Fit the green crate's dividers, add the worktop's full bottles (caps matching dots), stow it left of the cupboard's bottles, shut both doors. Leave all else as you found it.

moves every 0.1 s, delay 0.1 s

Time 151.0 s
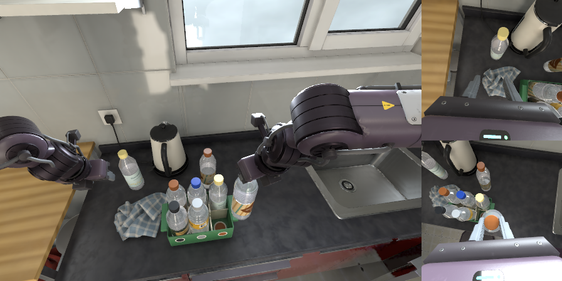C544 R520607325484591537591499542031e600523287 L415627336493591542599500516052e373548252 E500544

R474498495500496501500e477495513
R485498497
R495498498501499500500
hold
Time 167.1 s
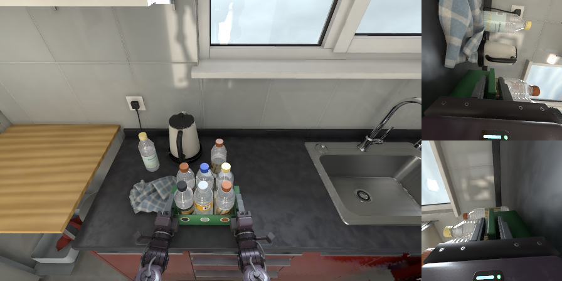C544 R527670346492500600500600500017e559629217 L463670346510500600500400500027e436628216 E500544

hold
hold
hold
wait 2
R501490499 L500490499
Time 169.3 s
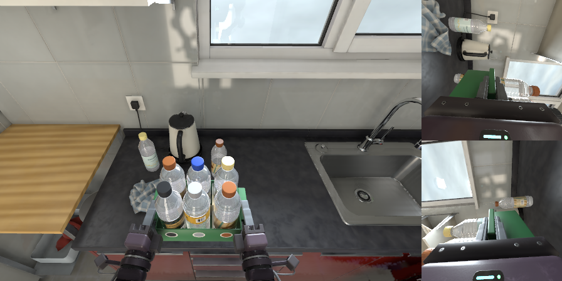C544 R524630318491500600500600500014e569612185 L461630318509500600500400500014e424607182 E500544

R501493497
B500499499
B499492491
B498478476
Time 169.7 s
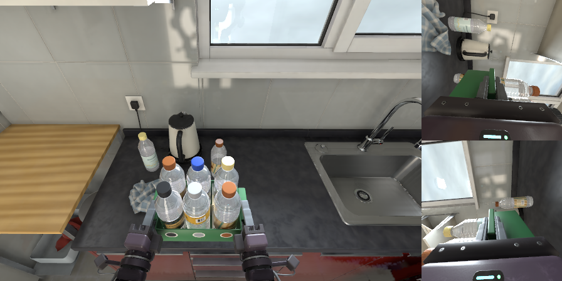C544 R524629318492500600501600500014e570612185 L461630318509500600499400500014e425606182 E500544

B496464461
B495453450
B495448444
B495448444
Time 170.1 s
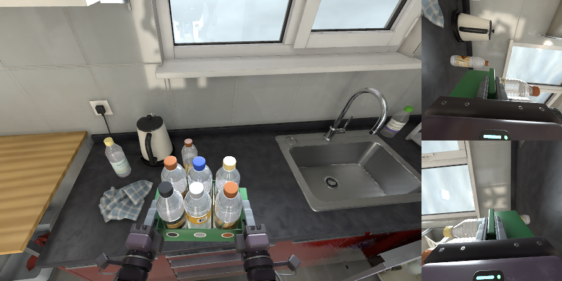C544 R525630318492500600500600500014e570611185 L462629318509500600500400500014e424607182 E500544

B495453449
B496464460
B497478475
B499492490
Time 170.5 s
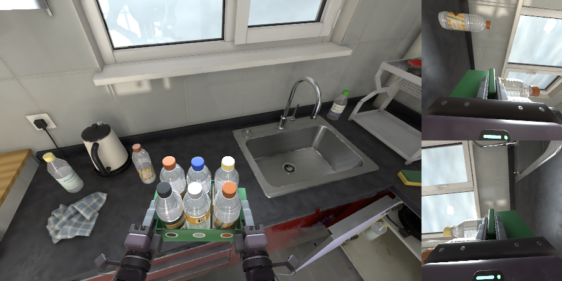C544 R523630318492500600500600500014e566612185 L459629318509500600500400500014e421606182 E500544

B502497495
B506494489
B509488479
B513482469
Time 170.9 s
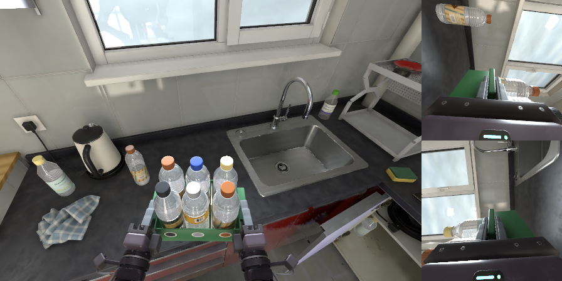C544 R525629319492500600501600500014e571612186 L461630318509500600499400500014e426607183 E500544

R509495499 B516477461
B518472454
B521469448
B523466442
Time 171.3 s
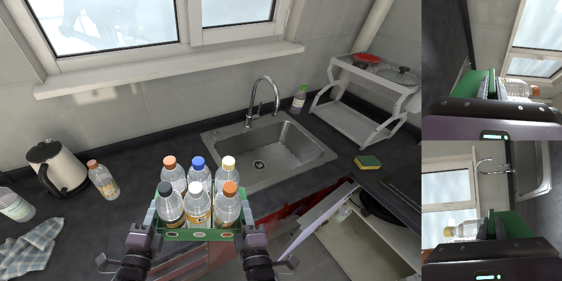C544 R524630318492500600500600500014e569612185 L461630318509500600500400500014e424607183 E500544

B525462436
B527459431
B528457427
B529455424
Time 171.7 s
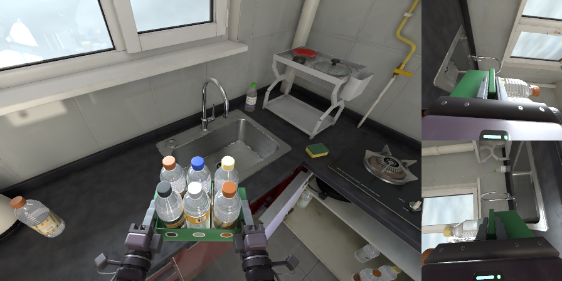C544 R525630318492500600500600500014e570612185 L461630318509500600500400500014e425607182 E500544

B530453422
B531453421
B530453421
B530453421
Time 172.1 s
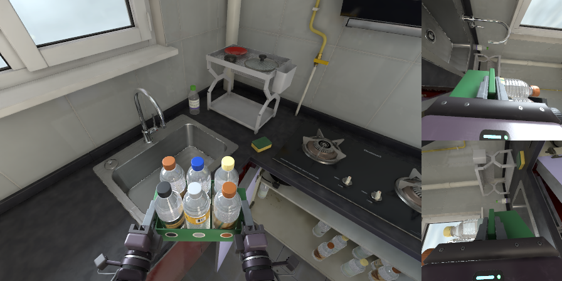C544 R524630318492500600500600500014e569612185 L461630318509500600500400500014e424607182 E500544

B530453423
B529455426
B528458429
B526460433
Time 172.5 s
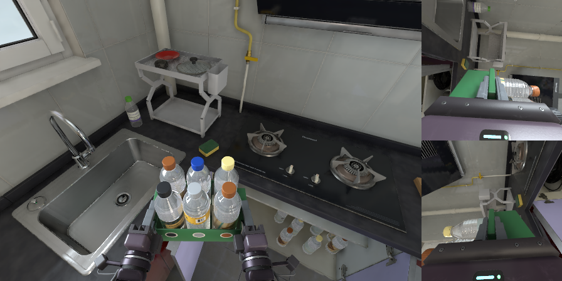C544 R524630318492500600500600500014e569612184 L460630318509500600500400500014e423607181 E500544

B524463438
B522467444
B520471450
B517475457
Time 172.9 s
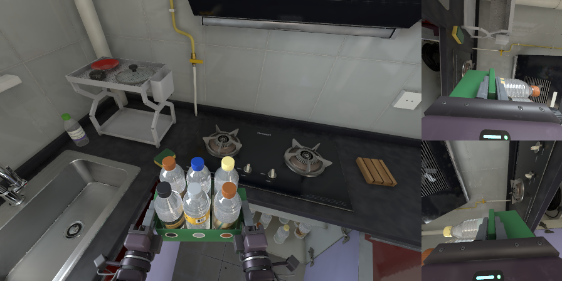C544 R524630318492500600500600500014e568612185 L460630318509500600500400500014e423606182 E500544

B514480465
B511485474
B508490482
B504494490
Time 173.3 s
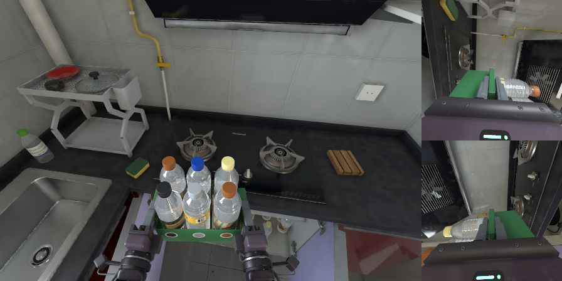C544 R524630318492500600500600500014e568612185 L460630318509500600500400500014e423607181 E500544

hold
hold
hold
hold
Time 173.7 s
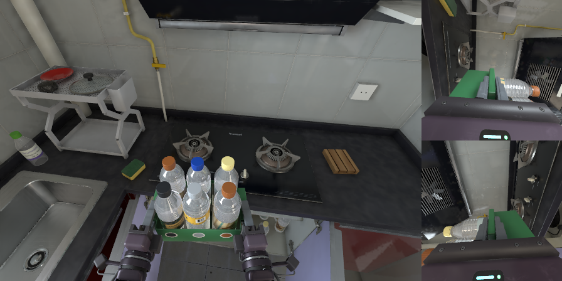C544 R524629318492500600500600500014e569612185 L461630318509500600500400500014e424607182 E500544

hold
hold
hold
hold
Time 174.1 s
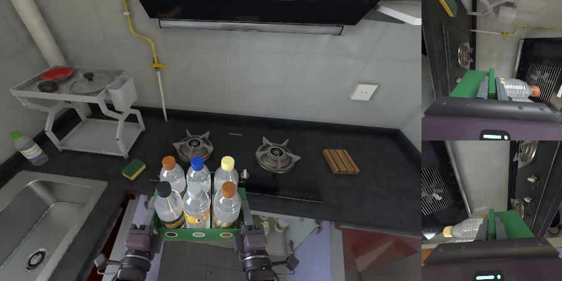C544 R524630318492500600500600500014e569612185 L460630318509500600500400500014e424607182 E500544

hold
R500496498500500500500 L500496498500500500500
R501499498e500504501 L501499498e500504501
R501501498e500508501 L501501498e500508501
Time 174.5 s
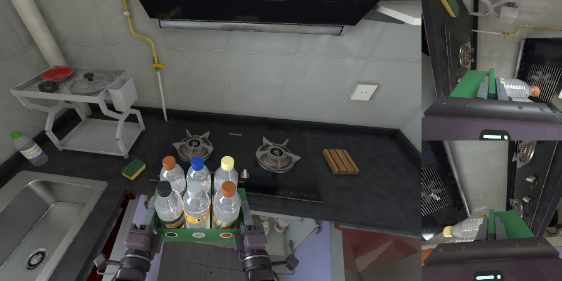C544 R524630318492502600500600498014e569612185 L461630318509502600500400502014e424607182 E500544

R501504498e500512501 L501504498e500512501
R501507498e500515501 L501507498e500515501
R501511498e500519501 L500511498e500519501
R500515498e500522502 L500514498e500522501
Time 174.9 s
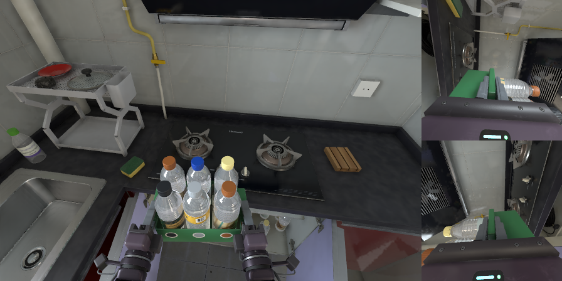C544 R524630318492502600500600498014e569612185 L461630318509502600500400502014e424607182 E500544

R500518498e500523502 L500517498e500523502
R501520498e500522502 L501520499e501523502
R501519499e500522502 L501519499e501522502
R501515499e500521502 L501515498e500521501
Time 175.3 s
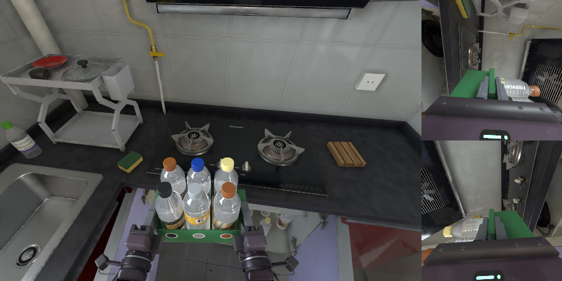C544 R524632318492502600500600498014e569612185 L461632318509502600500400502014e424607183 E500544

R501513498e501521501 L501513498e500520501
R501513497e500521501 L501513498e500521501
R500514498e500521501 L500514498e500521501
R500513499e500521501 L500513498e500521501
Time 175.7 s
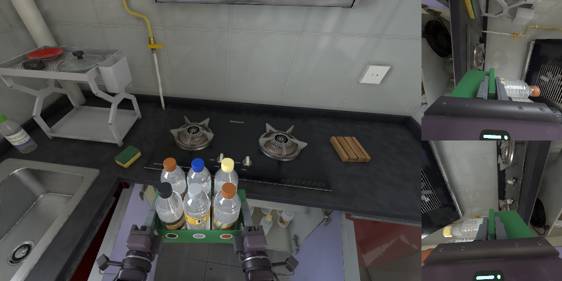C544 R524632318492502600500600498014e569612186 L461632318509502600500400502014e424607183 E500544

R500514499e500521501 L500514498e500521501
R501513498e500521501 L501513499e500521501
R501514498e500521501 L501514499e500521501
R500514498e500521501 L500513498e500521501
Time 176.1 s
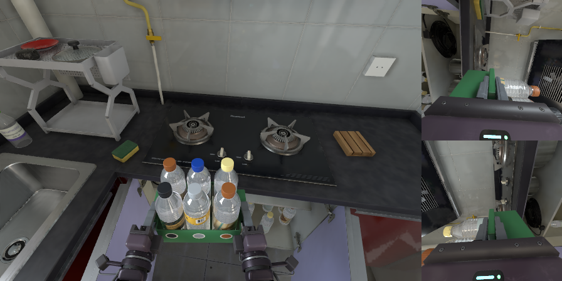C544 R524632318492502600500600498014e568612185 L461632318509502600500400502014e424607183 E500544

R500515498e501522502 L500515498e500521501
R501514499e501521502 L501514498e500521501
R501513499e500521501 L501513499e500521501
R501514499e500521501 L501513499e500521501
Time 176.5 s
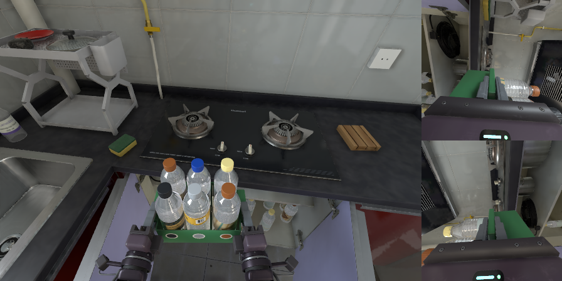C544 R524632318492502600500600498014e569612186 L461632318509502600500400502014e424607183 E500544

R500514498e500521501 L500514499e499521501
R500514498e500521501 L500515498e500521501
R500513498e500521501 L500513498e500521501
R501514499e501521501 L501513498e500521501
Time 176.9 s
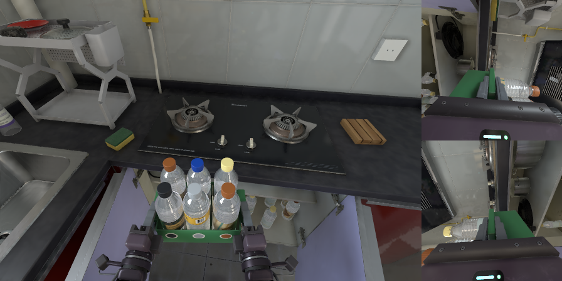C544 R524632318492502600501600498014e569612186 L460632318509502600500400502014e424607183 E500544

R501514499e501521501 L501514499e500521501
R501514499e500521501 L501514499e500521501
R500514499e500521501 L500513499e500521501
R500514498e500521501 L500514498e500521501
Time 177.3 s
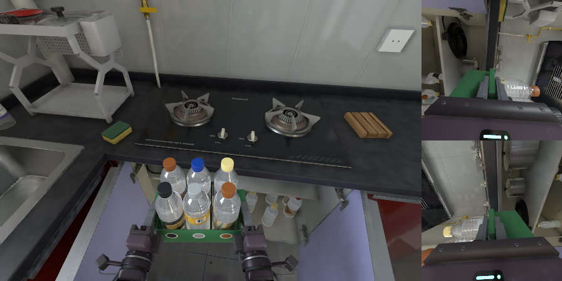C544 R524632318492502600500600498014e569612186 L460632318509502600500400502014e424607183 E500544

R501514498e500521501 L501514498e500521501
R501514499e501521501 L501514499e500521501
R501513499e500521501 L501513499e500521501
R500514499e500521501 L500514499e499521501
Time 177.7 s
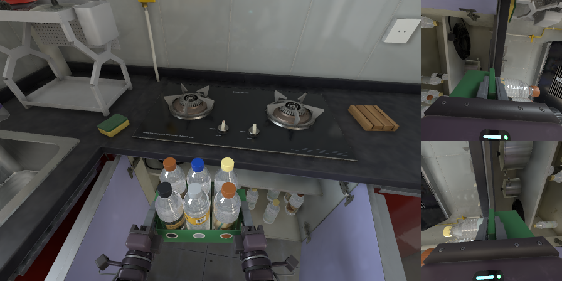C544 R524632318492502600500600498014e569611186 L461632318509502600500400502014e424606183 E500544

R500514499e500521501 L500514499e499521501
R500512499e501521501 L500512499e500520501
R501508499e501520500 L501508499e500519500
R501504498e501516500 L501504498e499515500
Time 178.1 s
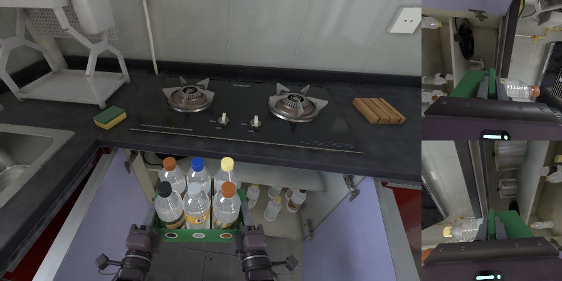C544 R524630318492502600500600498014e569612186 L461631318509502600500400502014e424607183 E500544

R500501498e500510501 L500501498e500510501
R500497499 L500497499
hold
hold
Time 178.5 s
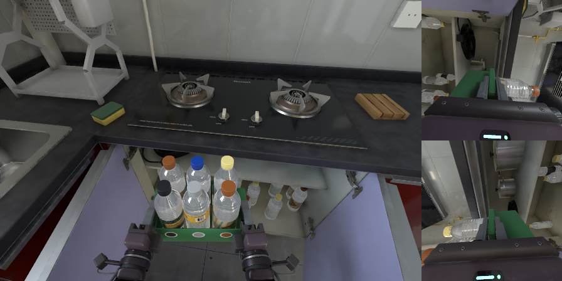C544 R524630318492502600501600498014e569612185 L460630318509502600500400502014e424607182 E500544

hold
R501495499
R501497499 L501497499
R501501499e500507501 L501500499e500507501
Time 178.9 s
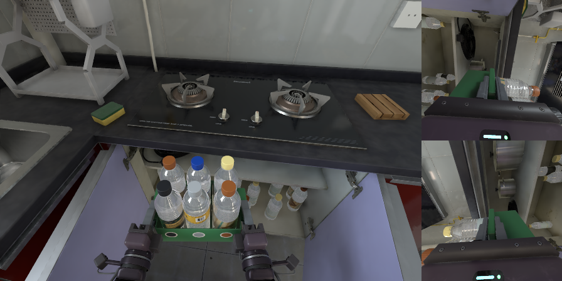C544 R524630318492502600500600498014e569612186 L461630318509502600500400502014e424607183 E500544

R500504499e500512501 L500504499e499512501
R500508499e500516501 L500508499e499515501
R500510499e500518501 L500510499e500518501
R501514498e500520501 L501514499e500520501
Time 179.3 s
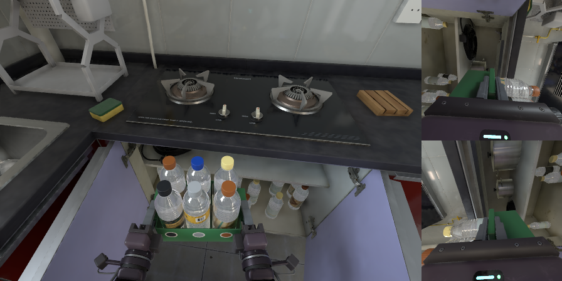C544 R524630318492502600500600498014e569612186 L460630318509502600500400502014e424607183 E500544

R501517498e500521501 L501517498e500521501
R500520499e500522502 L500520498e501522501
R500517499e500522502 L500517499e501522501
R501515499e500521501 L500515500e500521501
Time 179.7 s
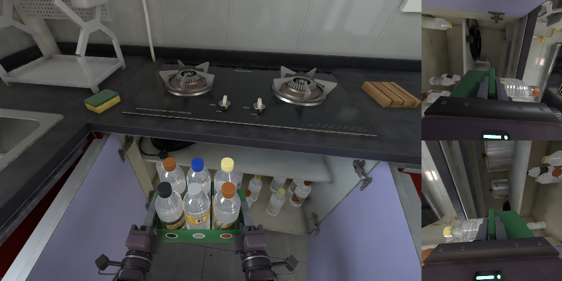C544 R524632318492502600501600498014e569612186 L460632318509502600500400502014e424607183 E500544

R500514499e500521501 L500513499e500521501
R500515499e501521501 L500514499e500521501
R501514499e501521501 L501514499e500521501
R501515499e501521501 L501515499e500521501
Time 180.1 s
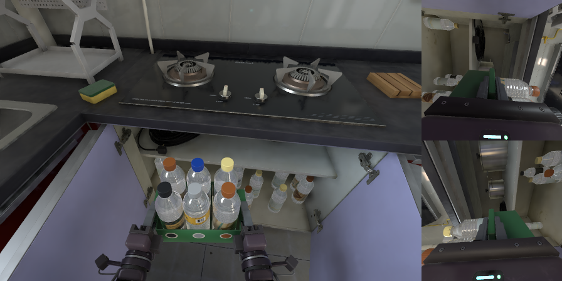C544 R524632318492502600500600498014e569612186 L461632318509502600500400502014e424607183 E500544

R500514499e501521501 L500514499e500521501
R500514499e500521501 L500514499e500521501
R500513499e500521501 L500513499e500521501
R501515499e500521501 L501514499e500521501
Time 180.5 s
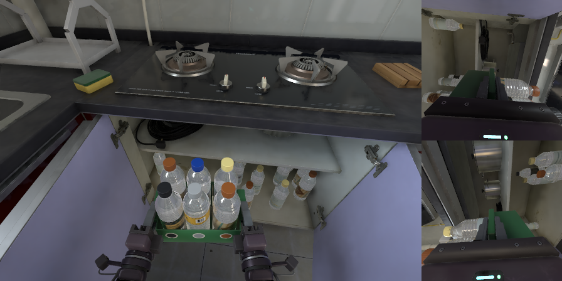C544 R524632318492502600500600498014e569612186 L460632318509502600500400502014e424607183 E500544

R501514499e500521501 L501513499e500521501
R500515499e500521501 L500515499e500521501
R500514500e500521501 L500514500e500521501
R500515500e501521501 L500515500e500521501
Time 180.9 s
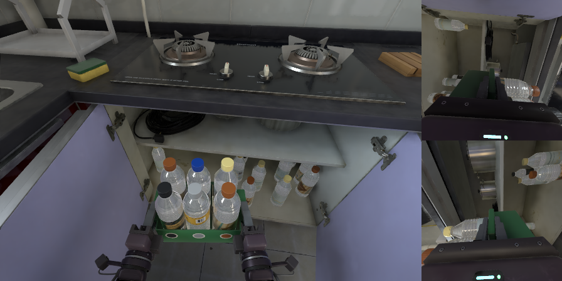C544 R524632318492502600500600498014e568612186 L460632318509502600500400502014e424607183 E500544

R501514499e501521501 L501514499e500521501
R501514499e501521501 L501514499e500521501
R500513499e501521501 L500513499e500521501
R500514499e500521501 L500514499e500521501
